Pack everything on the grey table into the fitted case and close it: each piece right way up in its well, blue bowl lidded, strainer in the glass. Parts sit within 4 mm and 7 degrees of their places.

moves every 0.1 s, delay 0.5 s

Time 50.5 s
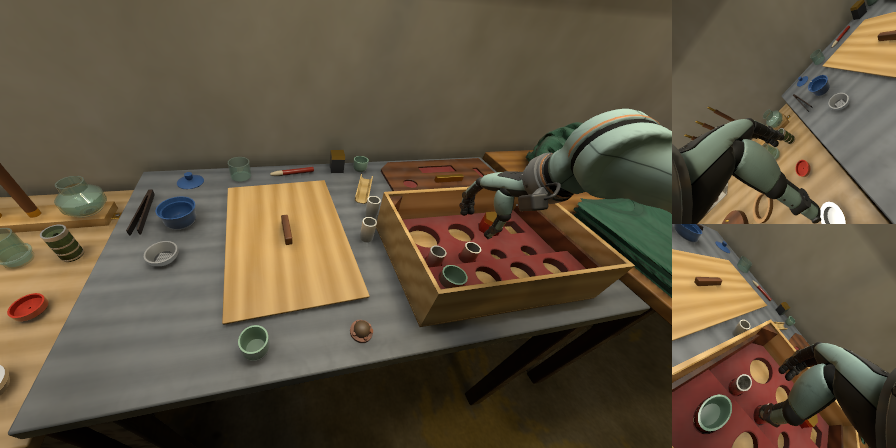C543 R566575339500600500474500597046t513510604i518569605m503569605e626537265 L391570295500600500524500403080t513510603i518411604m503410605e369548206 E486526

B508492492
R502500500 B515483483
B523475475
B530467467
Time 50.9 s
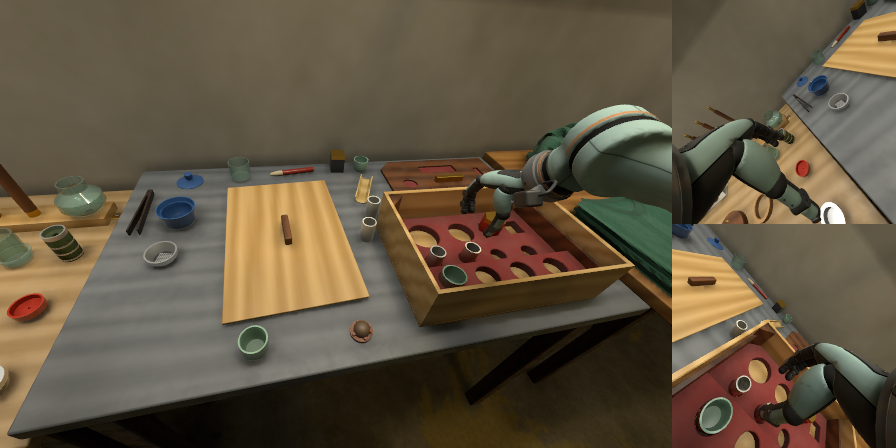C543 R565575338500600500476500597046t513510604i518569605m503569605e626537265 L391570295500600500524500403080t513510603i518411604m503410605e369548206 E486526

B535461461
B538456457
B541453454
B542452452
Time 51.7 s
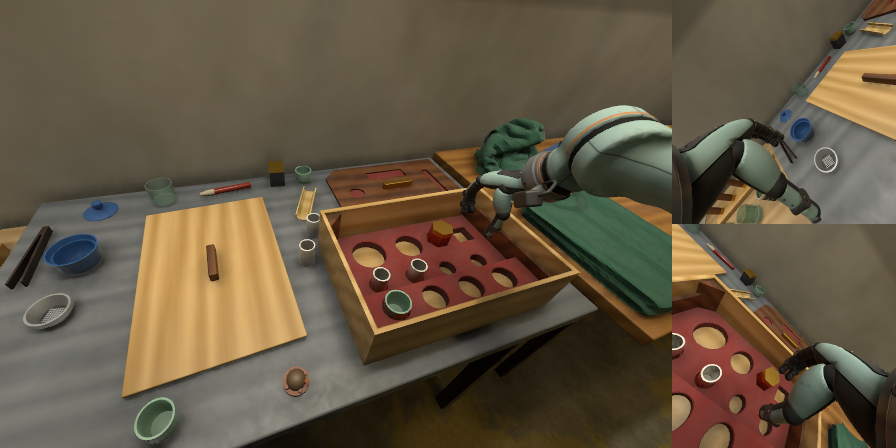C543 R566575339500600500476500597046t513510604i518569605m503569605e630537266 L391571296500600500524500403080t513510603i518411604m503410605e372548212 E486526

B524473473
B517481481
B509490490
hold
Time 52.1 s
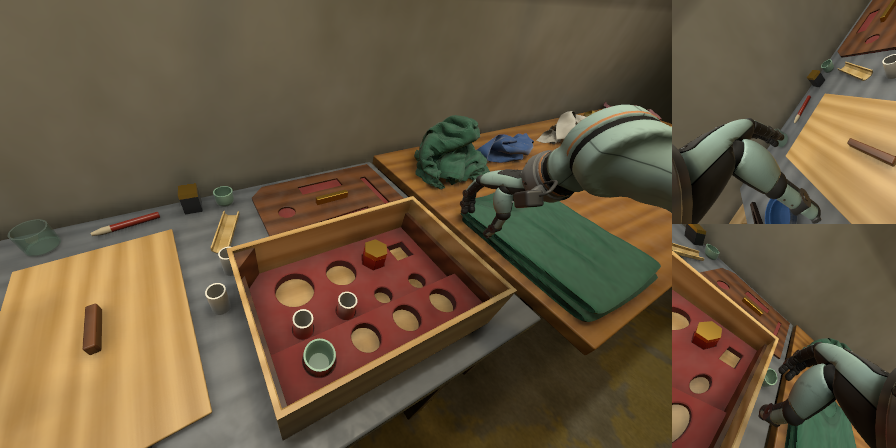C543 R565575338500600499476501597046t513510604i518569605m503569605e626536264 L391570295500600500524500403080t513510603i518411604m503410605e369547205 E486526

hold
hold
hold
hold
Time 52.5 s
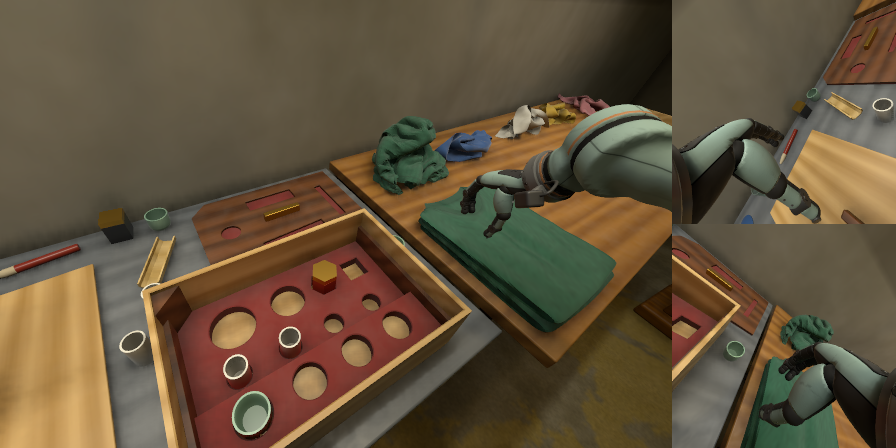C543 R565575338500600499476500597046t513510604i518569605m503569605e625536264 L391570295500600500524500403080t513510603i518411604m503410605e368547205 E486526

hold
hold
hold
E508500
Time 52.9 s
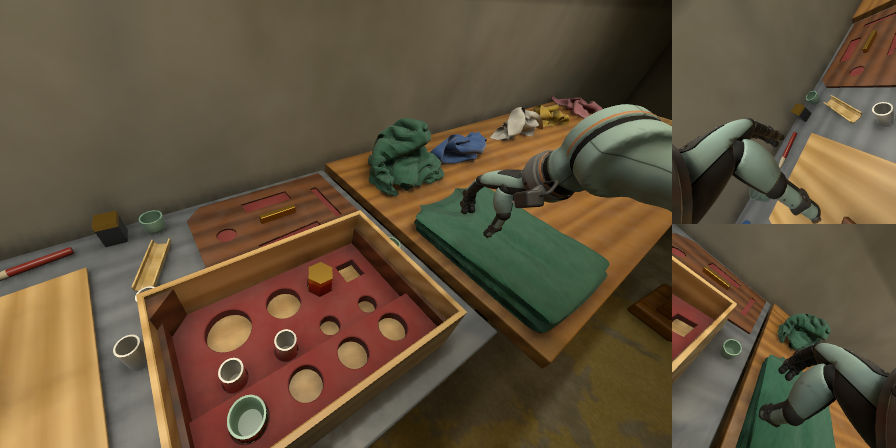C543 R566575338500600500476500597046t513510604i518569605m503569605e627537266 L391571295500600500524500403080t513510603i518411604m503410605e370548207 E486526

E532502
E565504
E596506
E613506
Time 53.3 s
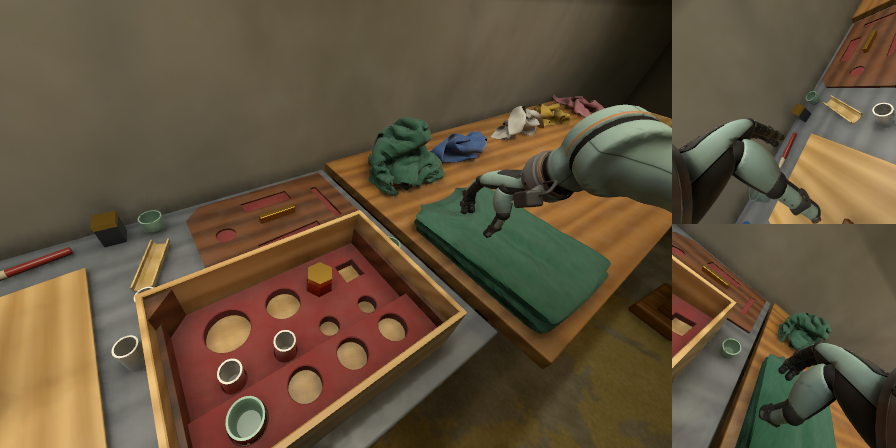C543 R565575338500600500476500597046t513510604i518569605m503569605e626536265 L391570295500600500524500403080t513510603i518411604m503410605e369548206 E486526

E613506
E593505
E559503
hold
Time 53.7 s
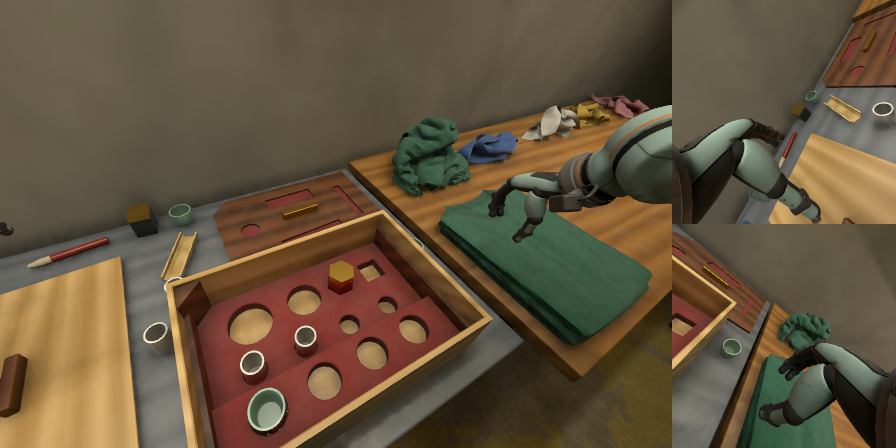C544 R583575326500600500492500600046t513510604i518569605m503569605e631536244 L403570312500600500508500400080t513510603i518411604m503410605e368547228 E495526

hold
hold
hold
hold
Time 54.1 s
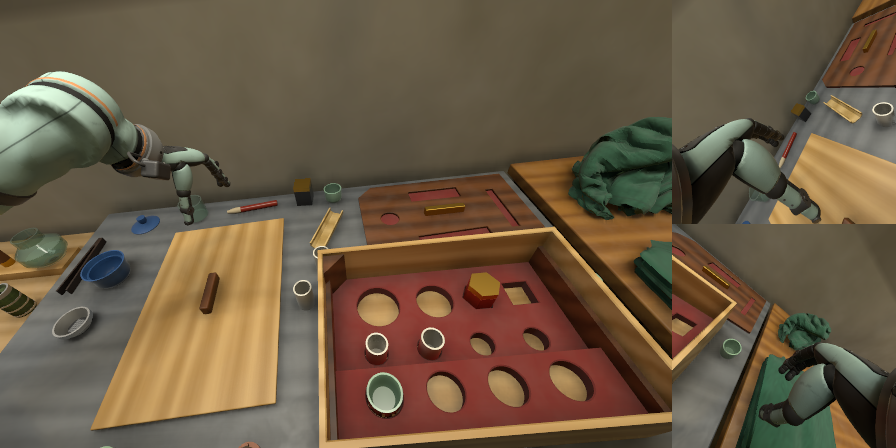C544 R619575279500600500538500593046t513510604i518569605m503569605e625536184 L452570347500600500462500407080t513510603i518411604m503410605e382547288 E523528

hold
L490502500500502500500
L480506501500504500500
L472510501500506500500
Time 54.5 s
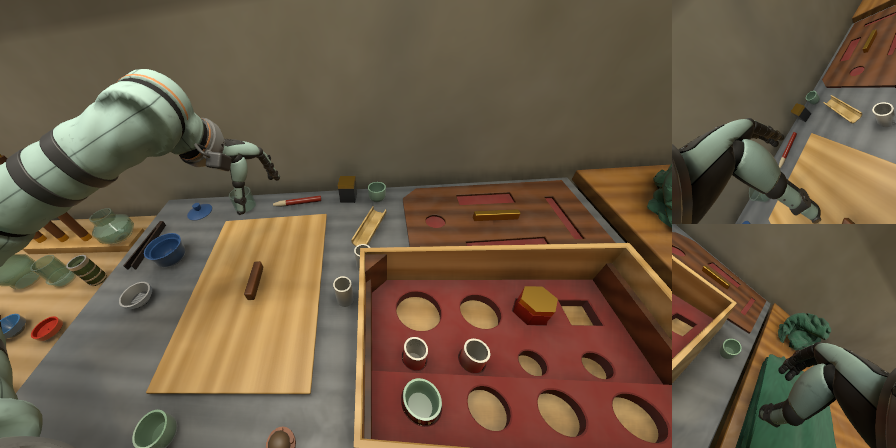C544 R621575274500600500541500591046t513510604i518569605m503569605e623536179 L457570349500600500459500409080t513510603i518411604m503410605e385547292 E525528

L467512502500507500500e489531486
L459515503500509500500e491541485
L452518504500510500500
L449519503500511501500
L449519503500511501500
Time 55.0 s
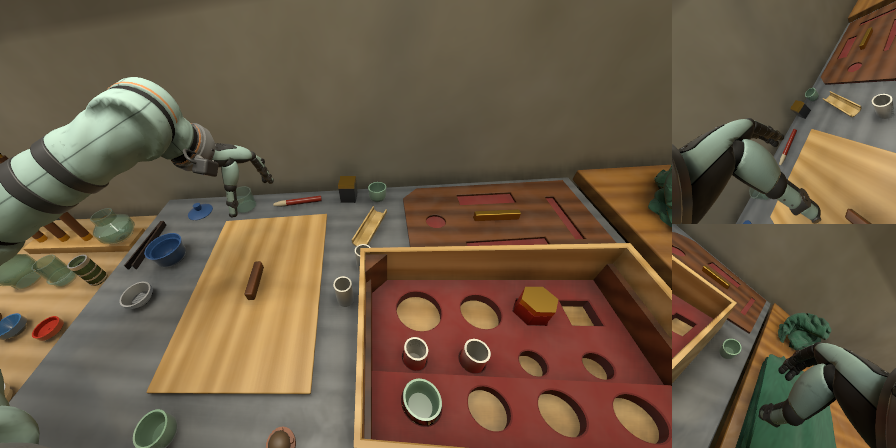C544 R621575274500600500541500591046t513510604i518569605m503569605e623536179 L449573349500600500454500411080t513510603i518411604m503410605e381551287 E525528

L450520503500511501500
L450519504500511501500e503520493
L450519504500511501500
L451520504500511501500
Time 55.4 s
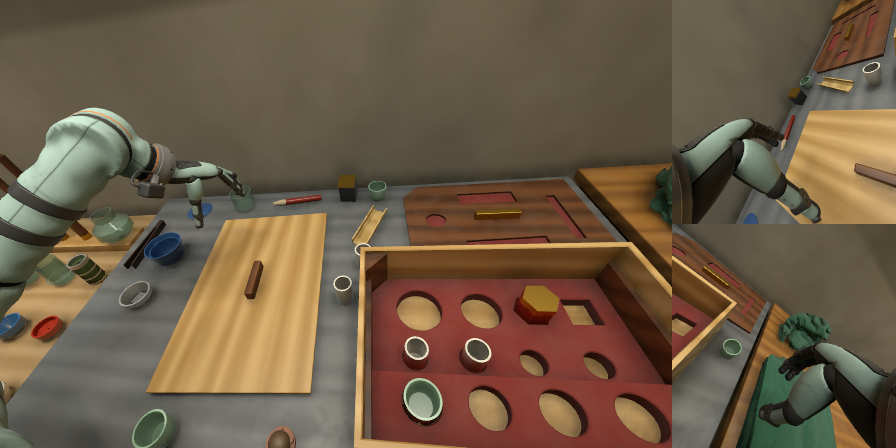C544 R620574274500600500541500591046t513510604i518569605m503569605e623536179 L429581351501600500441500419080t513510603i518411604m503410605e377568278 E525528

L454518504501511501500
L459516503501509501500
L470512502500507501500
L481508502500505501500
